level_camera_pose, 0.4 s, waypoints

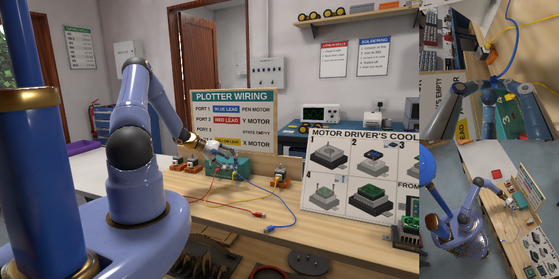R 88 364 1076, 87 49 5, -48 83 30, 13, tips 0 -4 140, 11 15 144, 18 -10 95. Base. Camera 485, -1 24 97, 100 6 0
R522591519587549505452583530013t500500500i500500500m500500500 B500500500

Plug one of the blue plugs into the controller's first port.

R508593531595530505470588536000t500510493i488482490
